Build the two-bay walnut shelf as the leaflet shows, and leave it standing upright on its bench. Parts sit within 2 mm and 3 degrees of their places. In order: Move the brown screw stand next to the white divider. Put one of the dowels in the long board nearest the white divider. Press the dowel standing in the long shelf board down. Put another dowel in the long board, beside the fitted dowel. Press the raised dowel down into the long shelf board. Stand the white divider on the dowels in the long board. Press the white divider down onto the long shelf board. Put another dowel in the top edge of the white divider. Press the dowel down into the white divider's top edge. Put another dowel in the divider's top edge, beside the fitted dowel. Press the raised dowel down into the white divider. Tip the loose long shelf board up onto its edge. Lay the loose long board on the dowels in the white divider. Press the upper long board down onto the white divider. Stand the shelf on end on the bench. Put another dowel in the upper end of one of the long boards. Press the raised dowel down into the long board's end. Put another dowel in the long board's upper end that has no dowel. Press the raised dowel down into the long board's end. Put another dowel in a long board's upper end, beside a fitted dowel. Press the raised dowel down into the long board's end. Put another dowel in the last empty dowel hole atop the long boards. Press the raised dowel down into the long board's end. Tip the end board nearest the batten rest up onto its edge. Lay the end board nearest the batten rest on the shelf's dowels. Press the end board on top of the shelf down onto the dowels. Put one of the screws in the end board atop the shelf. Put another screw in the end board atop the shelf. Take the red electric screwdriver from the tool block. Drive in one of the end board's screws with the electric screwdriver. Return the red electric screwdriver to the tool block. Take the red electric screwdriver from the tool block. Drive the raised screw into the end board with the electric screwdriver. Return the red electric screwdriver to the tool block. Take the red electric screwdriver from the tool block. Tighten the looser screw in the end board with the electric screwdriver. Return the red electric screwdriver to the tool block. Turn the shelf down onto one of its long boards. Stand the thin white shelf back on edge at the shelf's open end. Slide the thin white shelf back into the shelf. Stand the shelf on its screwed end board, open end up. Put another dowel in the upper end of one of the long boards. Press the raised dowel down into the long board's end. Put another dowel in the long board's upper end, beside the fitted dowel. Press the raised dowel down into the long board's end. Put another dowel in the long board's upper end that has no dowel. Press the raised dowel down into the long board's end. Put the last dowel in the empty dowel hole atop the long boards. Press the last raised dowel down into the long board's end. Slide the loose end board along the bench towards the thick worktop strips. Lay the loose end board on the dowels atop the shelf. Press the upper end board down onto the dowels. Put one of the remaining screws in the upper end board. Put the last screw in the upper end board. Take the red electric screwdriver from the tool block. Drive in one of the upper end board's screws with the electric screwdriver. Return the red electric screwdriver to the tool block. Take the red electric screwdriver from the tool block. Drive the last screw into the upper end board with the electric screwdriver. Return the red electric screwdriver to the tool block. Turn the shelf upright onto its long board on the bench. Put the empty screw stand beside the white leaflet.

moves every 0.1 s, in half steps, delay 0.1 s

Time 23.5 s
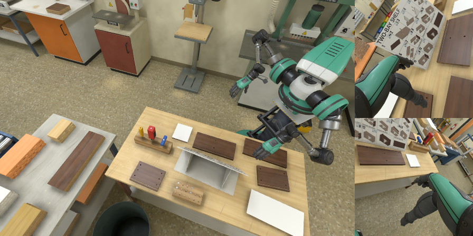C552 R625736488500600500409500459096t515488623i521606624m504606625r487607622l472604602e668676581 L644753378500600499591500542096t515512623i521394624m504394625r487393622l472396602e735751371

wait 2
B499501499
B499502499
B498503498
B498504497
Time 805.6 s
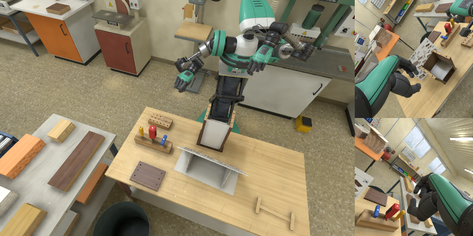C552 R509694446464585462455449427007t517531606i518563607m506543574r490541566l479539560e517716548 L610650446506600500566496575022t515472624i524434626m507435625r490460566l479461559e691646487

R448582527522512483500
R465598522520510487500
R476604517518508488500
R482606514516508488500
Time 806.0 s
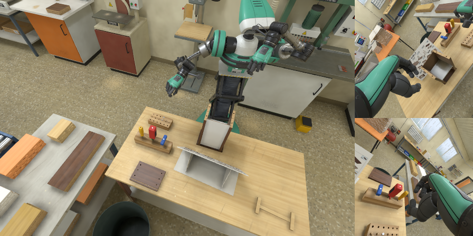C552 R499713452473594479444467424008t517530606i518564608m506543574r490541566l479539560e518720554 L610650446506600500566496575022t515472624i524434626m507435625r490460566l479461559e691646487

R486608512513508490500
R489608511513506490500
R490610511513506490500
R490610511513508490500
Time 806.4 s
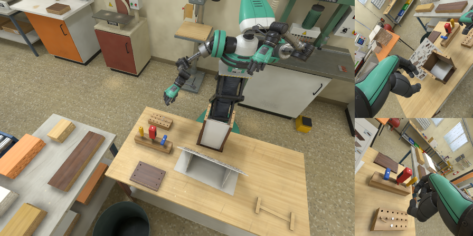C552 R496736455481598490438480424008t517530606i518564608m506543574r490541566l479539560e522726558 L610650446506600500566496575022t515472624i524434626m507435625r490460566l479461559e691646487

R490610511515508490500e513518508
R490608511513506490500e512514504
R490608511513506490500
R493598509511506491500
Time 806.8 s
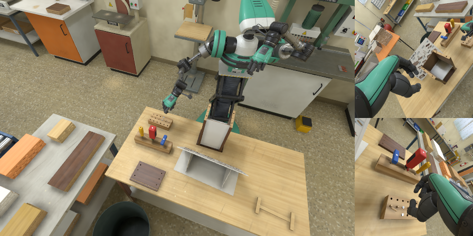C552 R494760458488599502433493426008t517530606i518564608m506543575r490541566l479539560e525730559 L610650446506600500566496575022t515472624i524434626m507435625r490460566l479461559e691646487

R495584507509504495500
R497570504504502497500
R500560502
R500540500
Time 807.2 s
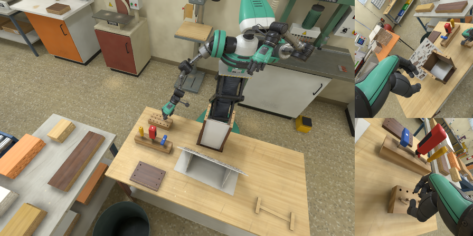C552 R494777459493599507431500427008t517530606i518564608m506543575r490541566l479539560e528734558 L610650446506600500566496575022t515472624i524434626m507435625r490460566l479461559e691646487

hold
R500502500
hold
hold
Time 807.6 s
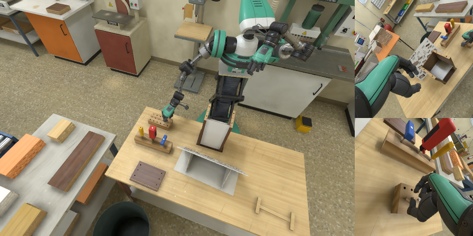C552 R493781459492599507431500427008t517530606i518564608m506543575r490541566l479539560e529734558 L610650446506600500566496575022t515472624i524434626m507435625r490460566l479461559e691646487

R500506502
R497518506500502500500
R497526510
R497528508
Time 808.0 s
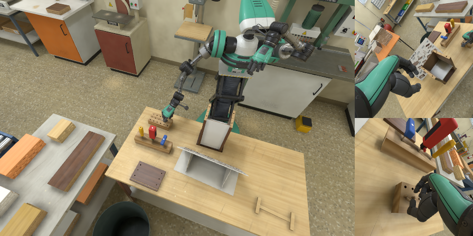C552 R493785460493599507431500428008t517530606i518564608m506543575r490541566l479539560e529735559 L610650446506600500566496575022t515472624i524434626m507435625r490460566l479461559e691646487

R497524506
R497520504
R500518502
R500516500500502500500
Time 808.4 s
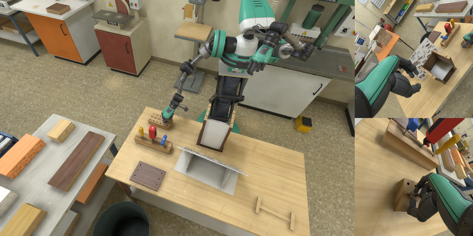C552 R493789461492599507431500428008t517530606i518564608m506543575r490541566l479539560e530736559 L610650446506600500566496575022t515472624i524434626m507435625r490460566l479461559e691646487

R500512500
hold
hold
hold
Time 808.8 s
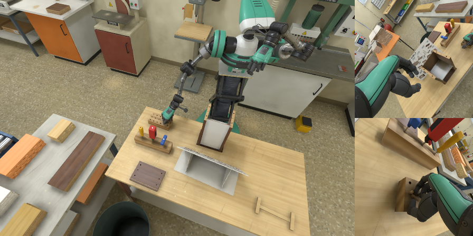C552 R493791461493599507430500428008t517530606i518564608m506543575r490541566l479539560e531736559 L610650446506600500566496575022t515472624i524434626m507435625r490460566l479461559e691646487

hold
hold
Ri500499500
Rt501505500i501495500
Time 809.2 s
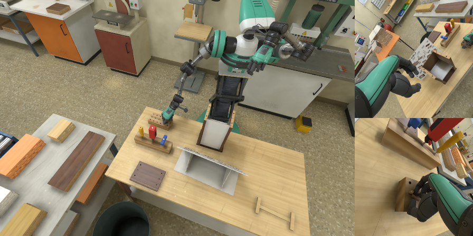C552 R493791461492599507430500428008t517530606i518564608m506543575r490541566l479539560e531736559 L610650446506600500566496575022t515472624i524434626m507435625r490460566l479461559e691646487

Rt500505500
Rt500504500i500495500
Rt500502500i500495500
Ri500495500
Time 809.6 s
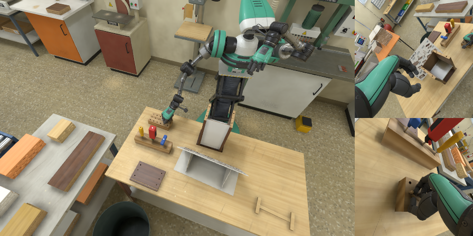C552 R493791461492599507430500428000t517535606i518558608m506543574r490541566l479539560e531736559 L610650446506600500566496575022t515472624i524434626m507435625r490460566l479461559e691646487

Rt500501500i501495500
Rt500502500i501495500
Rt500499500i500499500
Rt500502498i500498498m500500498r500500498l500500499
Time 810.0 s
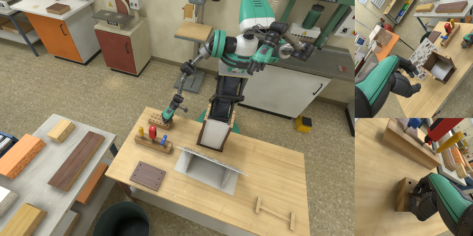C552 R493791461492599507430500428000t517535607i519554608m506543575r490541566l479539560e531736559 L610650446506600500566496575022t515472624i524434626m507435625r490460566l479461559e691646487

Rt500503497i500497497m500500497r500500497l500500497
Rt501505498i501496498m500500497
Rt501504499m500500497r500500497l500500497
Rm500500497r500500497
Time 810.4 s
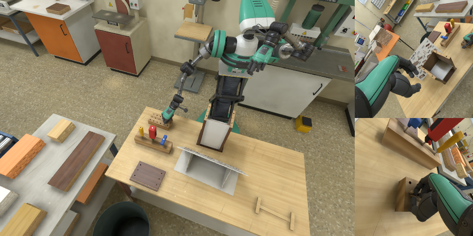C552 R493791461492599507430500428000t518536606i519554608m506543571r490541563l479539557e531736559 L610650446506600500566496575022t515472624i524434626m507435625r490460566l479461559e691646487

Rm500500497l500500498
Rm500500497r500500497l500501498
R500496500
R500490500m500500497r499501498l500501498
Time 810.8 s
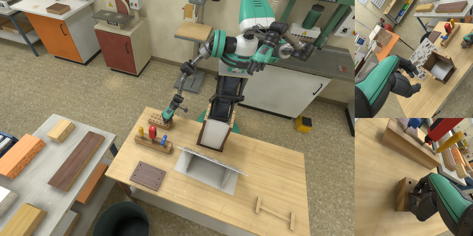C552 R493791461493599507430500428000t518536606i519554608m507543567r491540560l479540554e531736559 L610650446506600500566496575022t515472624i524434626m507435625r490460566l479461559e691646487

R500484500
R500484500
R500484500m500501499r500501498l500501499
R500484500
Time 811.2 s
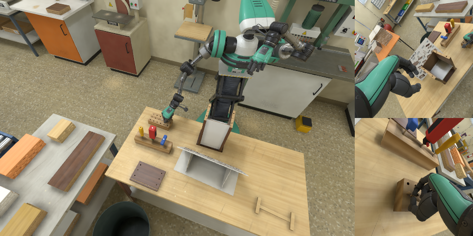C552 R493788461492599507430500428000t518536606i519554608m507544565r490541558l478541553e530736559 L610650446506600500566496575022t515472624i524434626m507435625r490460566l479461559e691646487

R500484500
R500484500
R500488500
hold
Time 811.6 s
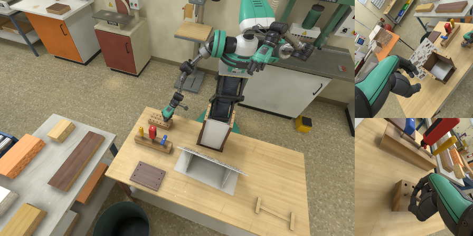C552 R493785461493599507430500428000t518536606i519554608m507544565r490542557l478541552e529735559 L610650446506600500566496575022t515472624i524434626m507435625r490460566l479461559e691646487

R500498500
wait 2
R500486500
R500466500
R502452500
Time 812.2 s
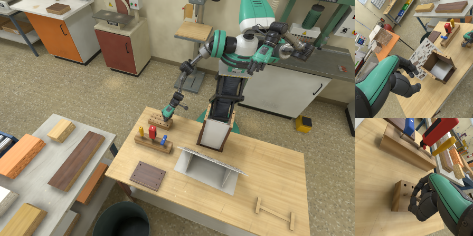C552 R493783461492599507430500428000t518536606i519554608m507544565r490542557l478541552e529734559 L610650446506600500566496575022t515472624i524434626m507435625r490460566l479461559e691646487

R502448500
R502436500497500496500
R504420501491500491500e481480510
R506404501487500488500
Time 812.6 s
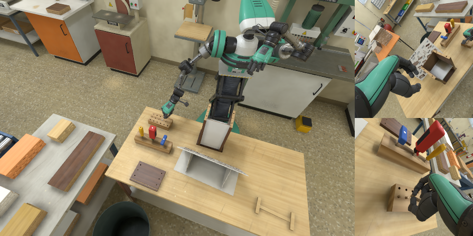C552 R493770461494600505430500428000t518536606i519554608m507544565r490542557l478541552e526731560 L610650446506600500566496575022t515472624i524434626m507435625r490460566l479461559e691646487

R508394499484500486500
R510390499484500482500
R510388499484502482500
R510388499484502484500
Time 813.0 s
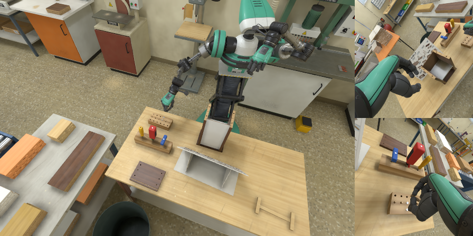C552 R495748460505600494430499429000t518536606i519554608m507544565r490542557l478541552e523728560 L610650446506600500566496575022t515472624i524434626m507435625r490460566l479461559e691646487

R510390499482500483500
R512390498482500482500
R519392496481502479500
R531402494479502479500
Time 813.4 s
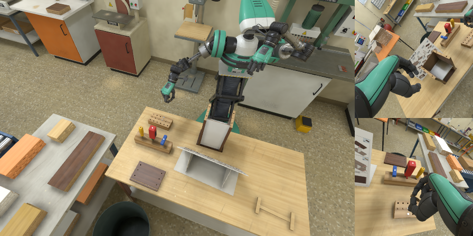C552 R498724459517596480429498430000t518536606i519554608m507544565r490542557l478541552e521725555 L610650446506600500566496575022t515472624i524434626m507435625r490460566l479461559e691646487

R544414490477500477500
R554436485475500475500
R561458484473502474500
R563480484473502474500
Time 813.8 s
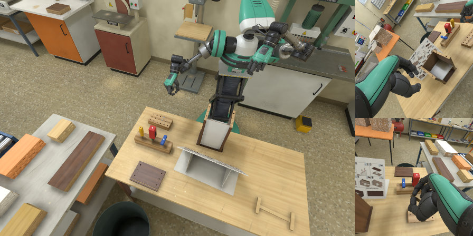C552 R509707456533587463428498431000t518536606i519554608m507544565r490542557l478541552e524727550 L610650446506600500566496575022t515472624i524434626m507435625r490460566l479461559e691646487

R565490484473502474500
R565498482473500472500
R567502483473500474500
R567504483473502474500
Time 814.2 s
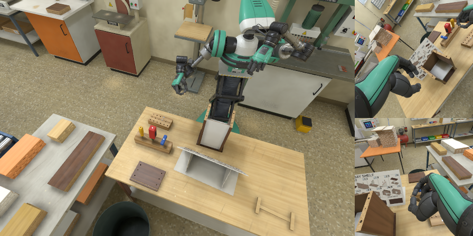C552 R523705452548570447427498432000t518536606i519554608m507544565r490542557l478541552e534737549 L610650446506600500566496575022t515472624i524434626m507435625r490460566l479461559e691646487

R567504483473502474500
R567504483473500474500
R567506481473500474500
R567506481473502474500e573538516
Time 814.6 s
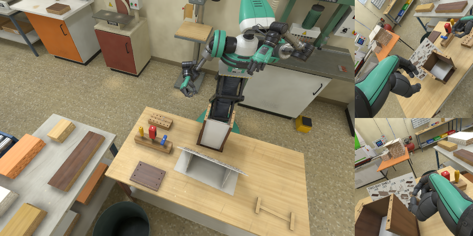C552 R538705448558549435426499433000t518536606i519554608m507544565r490542557l478541552e549747550 L610650446506600500566496575022t515472624i524434626m507435625r490460566l479461559e691646487

R567506481473502474500
R567504483473502474500e565526525
R569504481473502474500e548518535
R565510482475502475500e533514541
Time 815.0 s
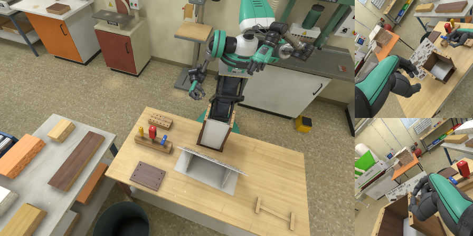C552 R552705443564524427425499434000t518536606i519554608m507544565r490542557l478541552e562752555 L610650446506600500566496575022t515472624i524434626m507435625r490460566l479461559e691646487

R554518485477500477500e525510540
R538528491484500484500e511506538
R519538496e489498539
R506532499e480496530
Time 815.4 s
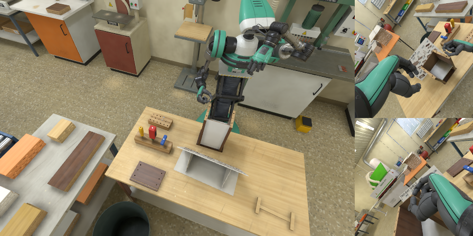C552 R562709440565504424424501435000t518536606i519554608m507544565r490542557l478541552e564754564 L610650446506600500566496575022t515472624i524434626m507435625r490460566l479461559e691646487

R500514500
R498504500
hold
hold
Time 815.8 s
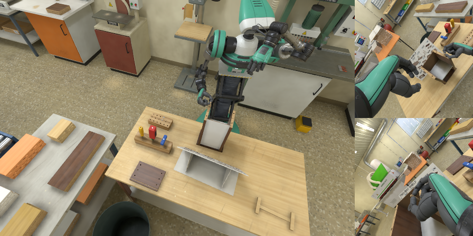C552 R562712440565504424424501435000t518536606i519554608m507544565r490542557l478541552e562753565 L609650446506600500566496575022t515472624i524434626m507435625r490460566l479461559e691646487

R502502500496500497500
R500508500491500495500
R500514500489500492500
R498514500489500492500
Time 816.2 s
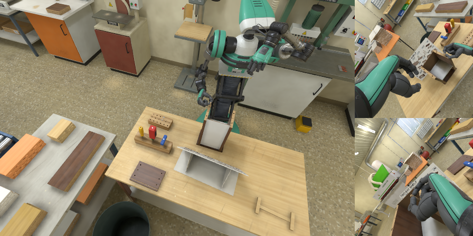C552 R563713440565500424424500435000t518536606i519554608m507544565r490542557l478541552e563753567 L610650446506600500566496575022t515472624i524434626m507435625r490460566l479461559e691646487

R498510500491500493500t500502499i500495497
hold
hold
hold
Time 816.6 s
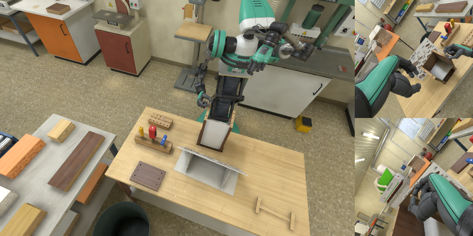C552 R562715440565493425424500435000t518536606i519554608m507544565r490542557l478541552e562753569 L610650446506600500566496575022t515472624i524434626m507435625r490460566l479461559e691646487

R500504500
R500508500
R500508500
R500506500
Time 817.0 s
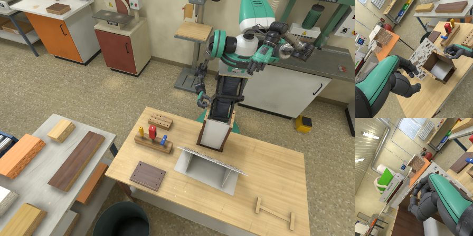C552 R562716440565493425424500435000t518536606i519554608m507544565r490542557l478541552e562753569 L610650446506600500566496575022t515472624i524434626m507435625r490460566l479461559e691646487

R500504500
hold
hold
R500506500
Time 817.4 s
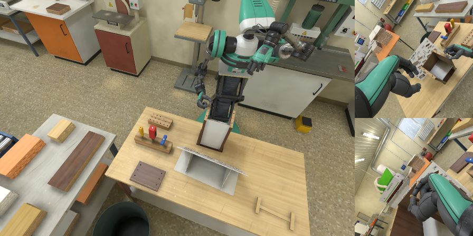C552 R562717440565493425424499435000t518535606i519553608m507544565r490542557l478541552e562753569 L610650446506600500566496575022t515472624i524434626m507435625r490460566l479461559e691646487

R500508500
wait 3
Rt500502500i501498499
Rt500501500i500499500
Rt500499500i500501500
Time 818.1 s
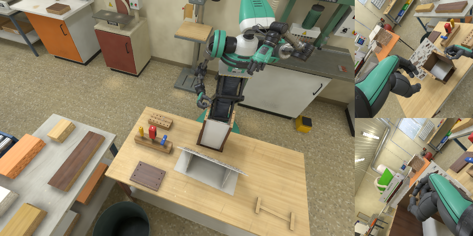C552 R562718440565493425424499435000t519535607i519553608m507544565r490542557l478541552e561753570 L610650446506600500566496575022t515472624i524434626m507435625r490460566l479461559e691646487

Rt500498500i500502500
Rt500497500i500503500
Rt500496501i499503500
Rt499493501i498509500m500499504r500499502l500499502
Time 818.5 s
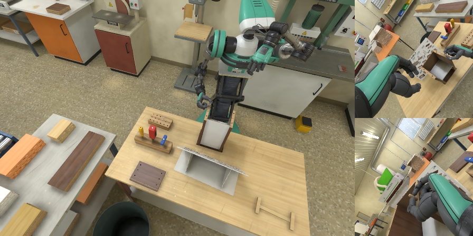C552 R562718440565493425424500435003t519532607i519556608m507544565r490542557l478541552e562753570 L610650446506600500566496575022t515472624i524434626m507435625r490460566l479461559e691646487

Rt499496500i499508500m500500506r500499504l501497503
Rt499499499m500500506l501498504
Rm500500505l500500502
Rm500500504r500500502l500500502
